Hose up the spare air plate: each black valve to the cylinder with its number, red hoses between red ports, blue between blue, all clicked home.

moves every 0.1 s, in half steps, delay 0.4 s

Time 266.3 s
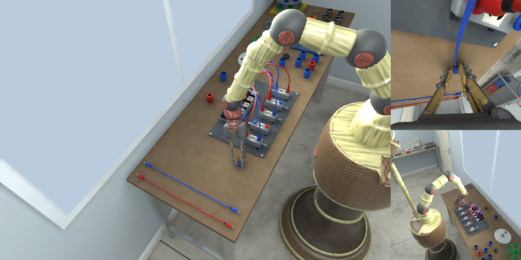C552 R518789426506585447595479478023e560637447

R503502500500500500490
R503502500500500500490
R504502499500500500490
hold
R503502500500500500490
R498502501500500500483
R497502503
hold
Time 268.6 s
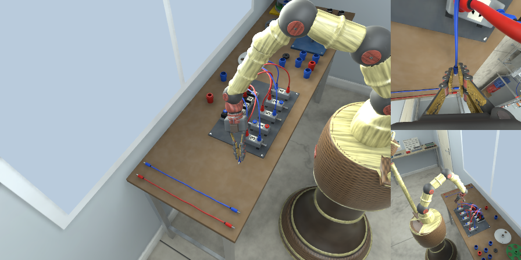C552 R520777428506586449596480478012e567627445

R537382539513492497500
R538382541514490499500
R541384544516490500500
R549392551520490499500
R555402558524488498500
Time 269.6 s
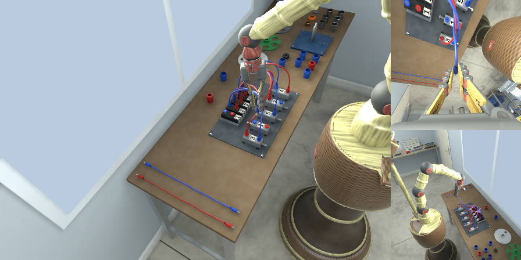C552 R540719449510596474598486487012e611590432

R580550587552482507500
R575552580549484507500
R567546570543486509500
R560544562540488509500
R553550553538490508500
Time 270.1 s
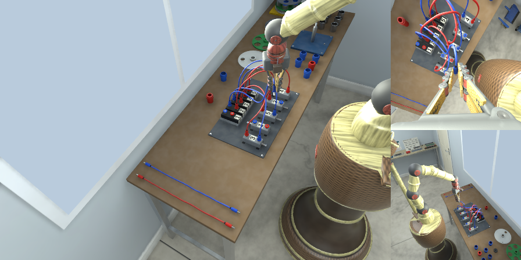C552 R560718470507598517600493499012e631586424

R544564542538492508500
R532576530538494508500
R517590517536496507500
R505594509533498506500
R499586511529498507500e419584527
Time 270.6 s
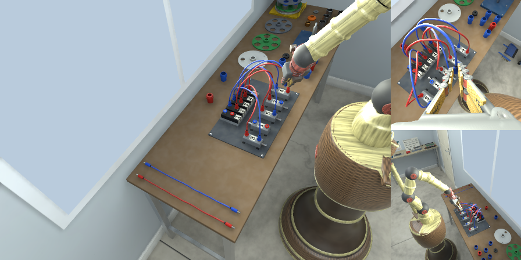C552 R577732488497585552600498509012e637591421

R497572518525498505500
R497560525523498502500
R500546526521500504500
R502534522517500505500e442552524
R501524517513500503500e440538525
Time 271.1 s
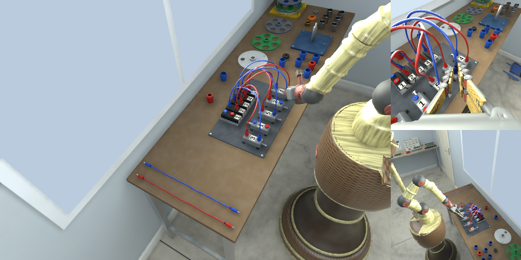C552 R581754493491566575599500512012e627614425

R499518514508498501500e452526521
R500512510506498501500e472518513
hold
hold
hold
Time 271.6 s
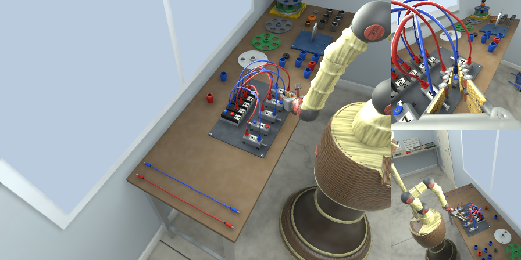C552 R581766499490552585599500512012e611629431

hold
hold
hold
hold
hold
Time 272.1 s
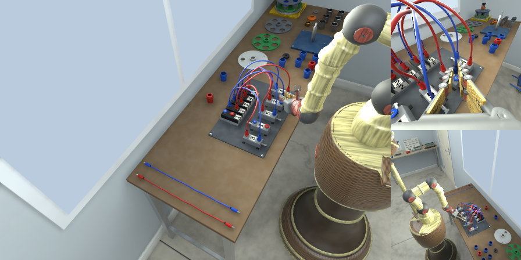C552 R580768500489550586599500513012e607631432

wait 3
R500498500
hold
hold
R503498500
hold
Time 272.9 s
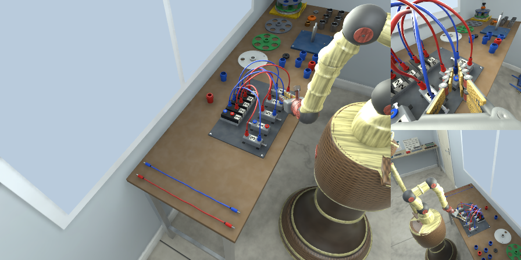C552 R580768500489550586599500513012e607631432

R505506496502500499500
R508514494503500495500e468520502
R505516496e462522507
R500512503502500499500e469516510
R501510507
R502508506
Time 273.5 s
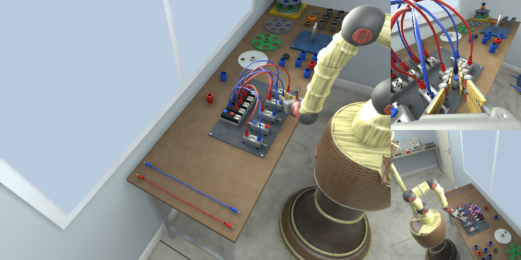C552 R581769499490550586599499513012e607632432

R504508502
R503510497
R503512497497500500500
R504516499
R507524497492500496500
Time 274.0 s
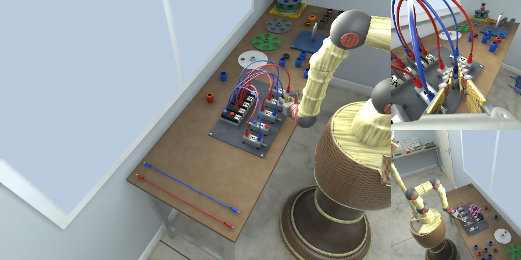C552 R581773500490549587599497512012e600636435

R510530497489500496500
R512534496
R515534496486500496500
hold
R515530496e472502520
